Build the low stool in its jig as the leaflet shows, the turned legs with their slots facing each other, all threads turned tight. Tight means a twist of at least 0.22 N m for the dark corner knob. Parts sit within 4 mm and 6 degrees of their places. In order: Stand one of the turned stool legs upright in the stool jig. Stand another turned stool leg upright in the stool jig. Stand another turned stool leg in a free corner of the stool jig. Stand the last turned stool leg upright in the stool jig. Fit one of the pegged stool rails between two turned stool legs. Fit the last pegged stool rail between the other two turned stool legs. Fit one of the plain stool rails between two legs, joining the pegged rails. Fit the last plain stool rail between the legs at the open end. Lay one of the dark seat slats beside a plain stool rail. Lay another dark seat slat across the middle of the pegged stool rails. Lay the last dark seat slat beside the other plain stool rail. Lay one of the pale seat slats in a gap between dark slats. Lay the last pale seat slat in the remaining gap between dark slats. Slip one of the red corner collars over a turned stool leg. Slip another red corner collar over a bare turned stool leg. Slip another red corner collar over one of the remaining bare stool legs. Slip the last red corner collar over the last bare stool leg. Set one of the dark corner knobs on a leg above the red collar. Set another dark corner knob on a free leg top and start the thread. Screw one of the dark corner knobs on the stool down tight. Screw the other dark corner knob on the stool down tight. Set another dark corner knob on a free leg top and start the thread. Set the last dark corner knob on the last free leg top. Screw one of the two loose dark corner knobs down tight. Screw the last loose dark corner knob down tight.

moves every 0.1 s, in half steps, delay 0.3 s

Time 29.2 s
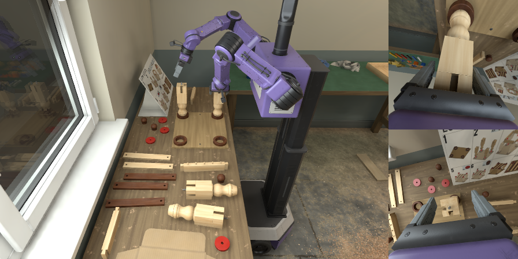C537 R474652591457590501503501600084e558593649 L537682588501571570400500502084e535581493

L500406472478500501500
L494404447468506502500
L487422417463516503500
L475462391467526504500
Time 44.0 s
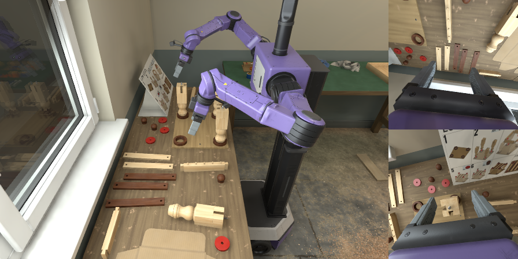C537 R474652591457590501503501600084e558593649 L498651453467594510486506401081e582615397

L548594394498498520500e631630584
L557596401499498518500e632588587
L560596408498500515500e632544575
L564596410498500515500e627508565
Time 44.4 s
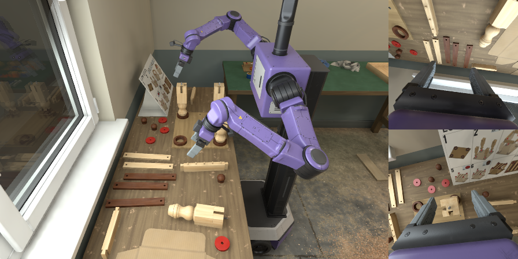C537 R474652591457590501503501600084e558593649 L499664435450586512484505401081e599651403

L564594410498500515500e614486555
L565594408498500515500e598472547
L564592410498500515500e582454531
L562588413499500513500e565446516
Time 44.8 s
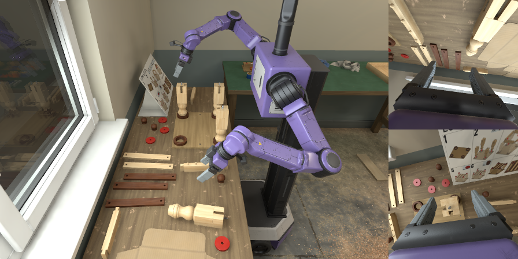C537 R474652591457590501503501600084e558593649 L509680419441580512484503401081e621662416

L553574427497500512500e545450506
L542556442498500511500e528464503
L526536464e515480502
L513518482
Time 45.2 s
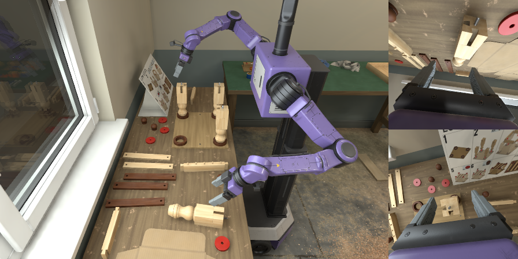C537 R474652591457590501503501600084e558593649 L519696405435575512483501401081e635655423

hold
L501502498
hold
hold
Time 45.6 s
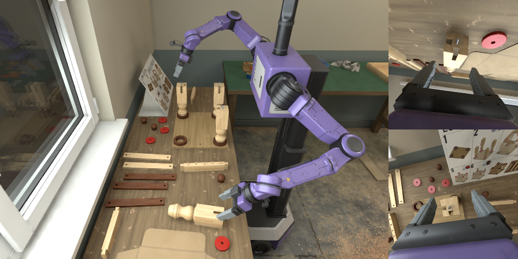C537 R474652591457590501503501600084e558593649 L525703397431572512483500401081e639651423

L493518503e493492489
L487536506e486484477
L477554507e474474461
L473562507e463470452
L468562506e455476451
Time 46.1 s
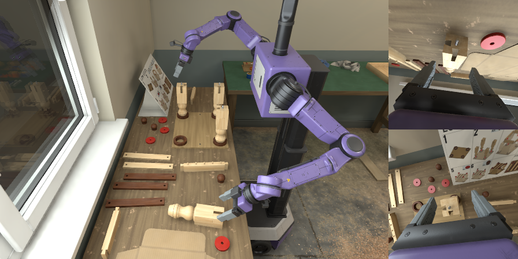C537 R474652591457590501503501600084e558593649 L525704397431572512483500401081e639650423

L468560506
L468552506
L471544506
L481528505
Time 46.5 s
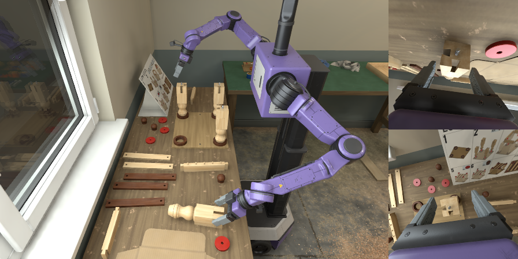C537 R474652591457590501503501600084e558593649 L520714398431572512483500401081e634646415

hold
hold
L500500500500500500461
hold
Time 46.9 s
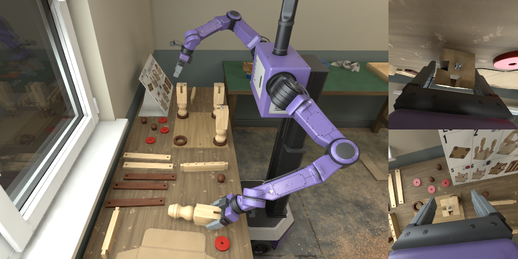C537 R474652591457590501503501600084e558593649 L515722399431572512483500401081e627647411

hold
hold
hold
hold
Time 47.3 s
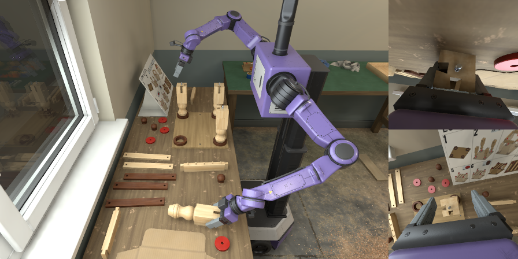C537 R474652591457590501503501600084e558593649 L515722399431572512483500401062e627648411

L500480500
L499454502499500497500
L494418510497502498500e515466495
L492394525490504497500e518456494
L483392551479512492500e505456489
L473406579466518486500e481460477
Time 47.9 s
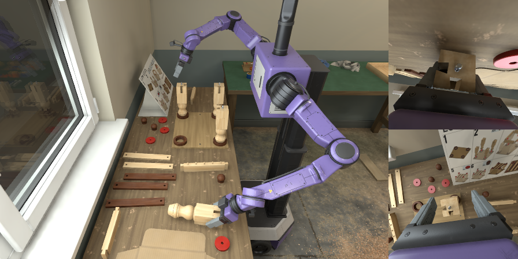C537 R474652591457590501503501600084e558593649 L515720399432573512483500401062e627646411

L462430601457524483500
L457450614451526480500
L455458620448528478500
L457458621448528478500
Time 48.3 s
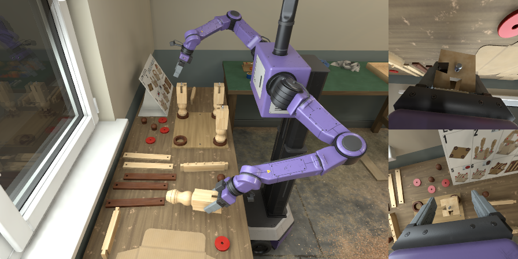C537 R474652591457590501503501600084e558593649 L513703406437577508477491403062e628638408

L459456622450528479500
L459456622453528476500
L460454623456528476500
L461452622457528474500
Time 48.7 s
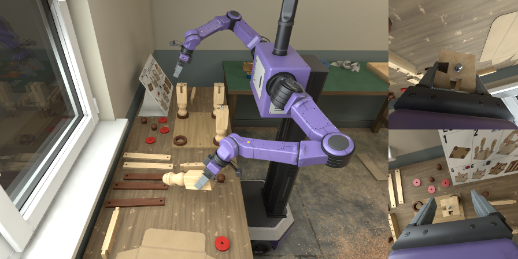C537 R474652591457590501503501600084e558593649 L506696425450586492460468414062e610632399

L464448621458528472500
L464446621460528469500
L466446622463528468500
L467448625464528467500
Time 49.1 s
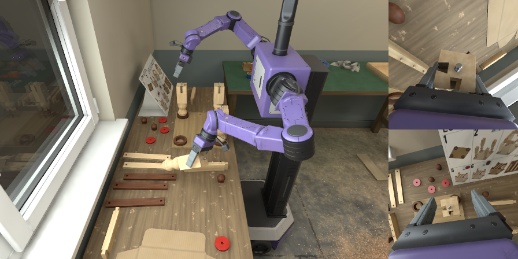C537 R474652591457590501503501600084e558593649 L498689445461589476441455432062e575620398

L468450626464528467500e375432653
L470452627465528465500e395450661
L471456630466528463500
L472460631467528461500
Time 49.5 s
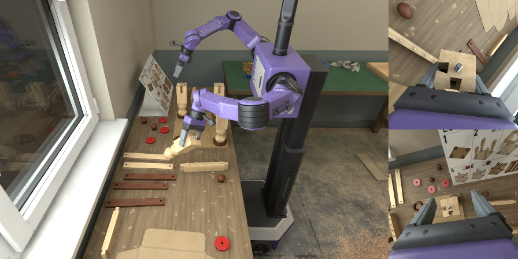C537 R474652591457590501503501600084e558593649 L492680465473588460423456454062e543604416

L474462632468528460500e451488678
L476464633469528458500e467504679
L475468630471528459500e482518681
L478474622473526460500e498530674
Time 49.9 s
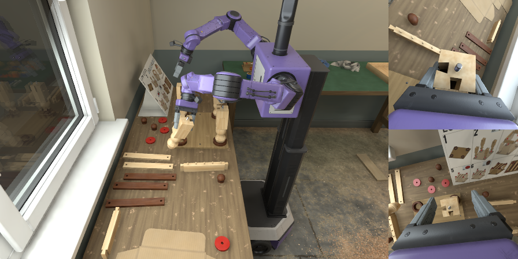C537 R474652591457590501503501600084e558593649 L486673486486583446408468476062e527597445

L483488597479520469500
L489500568486514480500
L493506535492510490500
L496504514
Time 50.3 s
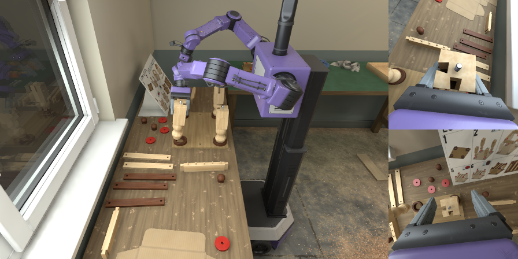C537 R474652591457590501503501600084e558593649 L482668508497574433401491494062e522599475

hold
hold
hold
hold
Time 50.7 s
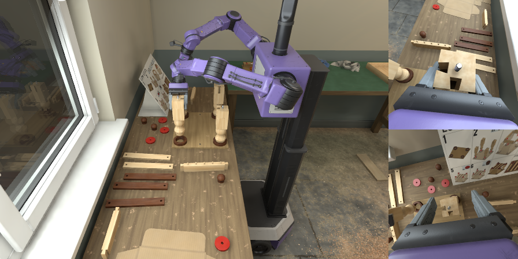C537 R474652591457590501503501600084e558593649 L480668517499570429400501502062e523604489

L500498500
hold
hold
L503514499
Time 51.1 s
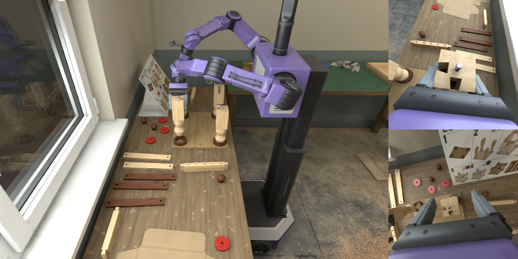C537 R474652591457590501503501600084e558593649 L480668517499570428400501502062e523604489

L503530499498498499500
L503546499
L503550499
L502546501
L502538501e496532500
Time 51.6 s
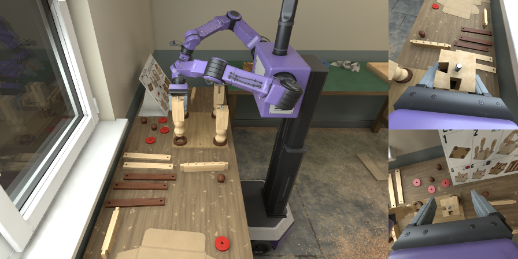C537 R474652591457590501503501600084e558593649 L480670517499570428400501501062e523605489

L502532501
L503526499
L503518499
hold
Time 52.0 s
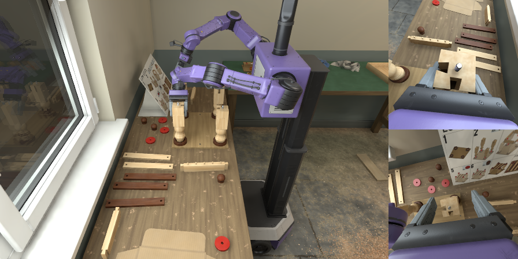C537 R474652591457590501503501600084e558593649 L480679517500569428400501501062e522610490

hold
L500506500500500500500
hold
hold
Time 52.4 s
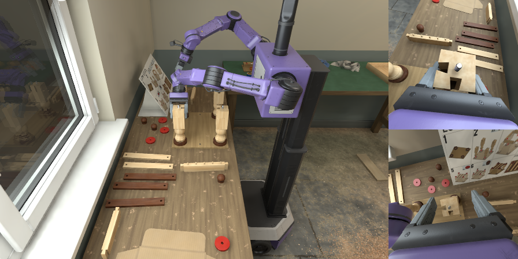C537 R474652591457590501503501600084e558593649 L480681517500569428400501501062e522613490

L498500499
hold
hold
hold
L500500500
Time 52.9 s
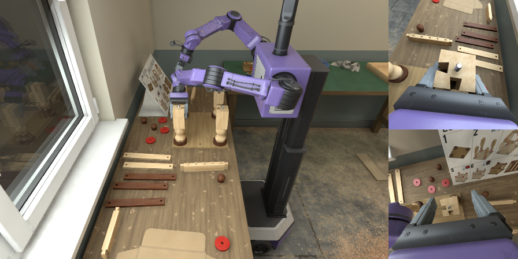C537 R474652591457590501503501600084e558594649 L481681517500569428400501501062e522613490

L500498500500500500500
hold
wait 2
L500500500500500500522
L502502501
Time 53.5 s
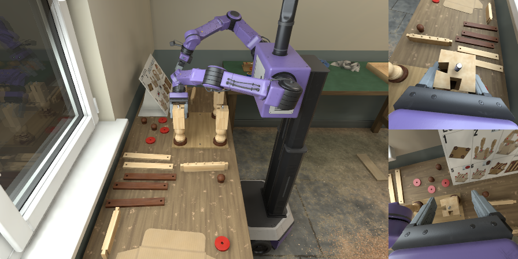C537 R474652591457590501503501600084e558594649 L480681517500569428400501501062e522613490

L503506499499500502500
hold
hold
hold
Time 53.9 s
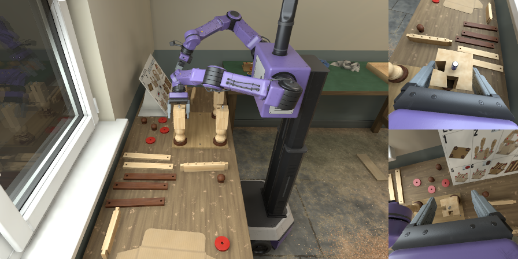C537 R474652591457590501503501600084e558593649 L480681517500569428400501501084e522613490

L500498500
L500482500
L500458500
L500424500
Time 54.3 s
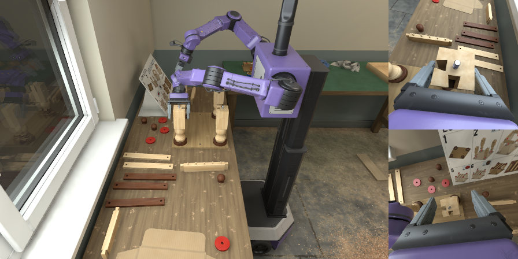C537 R474652591457590501503501600084e558593649 L480682517500569428400500501084e522613490

L502398497501502498500e509432485
L507394476509512489500
L516408451517524480500e502420403
L521440426527536472500e500438362
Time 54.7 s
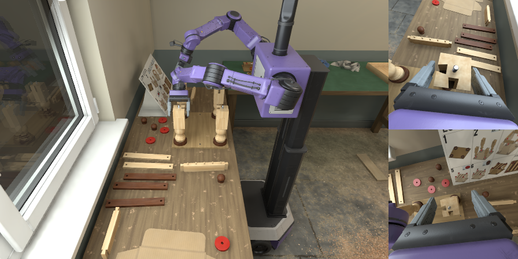C537 R474652591457590501503501600084e558594649 L480676517500569428400500501084e523609490

L527470413531544465493e500472338
L531498411533550461500e500512330
L531516414533552461488e507542334
L533538422531554465500e514568345
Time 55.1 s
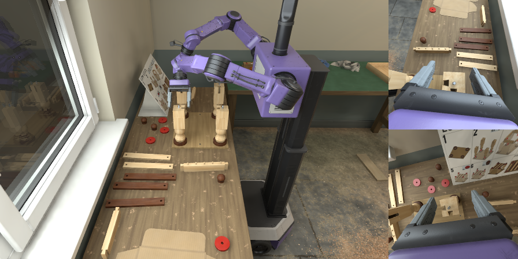C537 R474652591457590500503501600084e558594649 L482661511498575434401509513084e523596476

L534554429530556467486
L537574436529558471500
L539588439530558474493
Re500500500 L545598441530560478500e558616388
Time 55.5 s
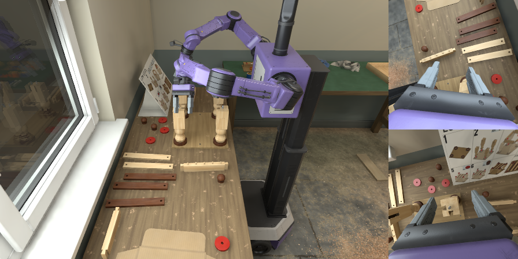C537 R474652591457590501503501600084e558594649 L488662496498587451413523545065e524601449

L552604441529560480496e575614396
L558606439529560483500
L562606440530560485500
L563604442531558488500
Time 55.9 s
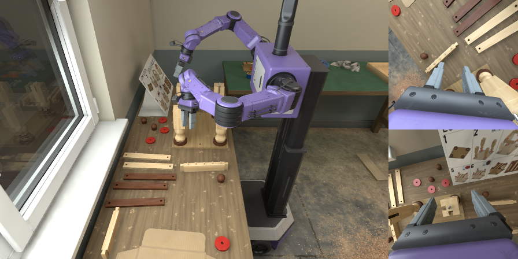C537 R474652591457590501503501600084e558594649 L494676486498595468438524575044e531618428

L562598444530556493500
L553582455525546494500
L541562464519536495500
L524536480511522497500
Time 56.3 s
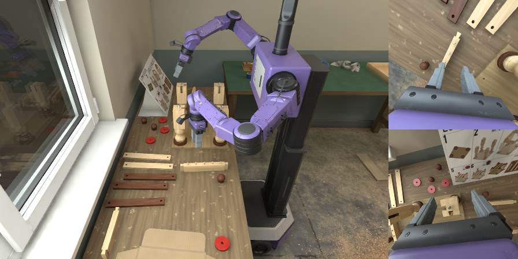C537 R474652591457590501503501600084e558593649 L504694476499599486470513595040e548633412

L511518490
L504506498503504499500
hold
hold
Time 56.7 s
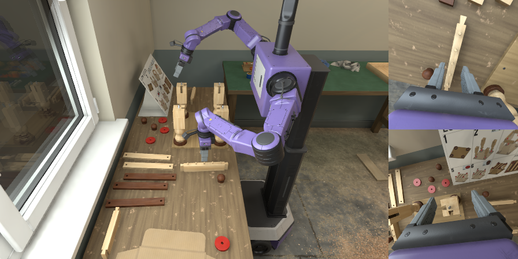C537 R474652591457590501503501600084e558593649 L512706469500600498493502600040e561634404

hold
L500518500
L499538502e498520503
L499556502
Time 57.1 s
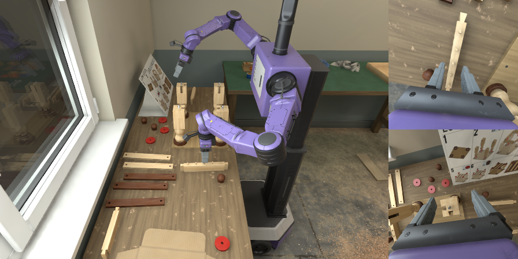C537 R474652591457590501503501600084e558593649 L513707469500600500495500600040e562634404

L498562499
L500560500
L500552500
L502536501
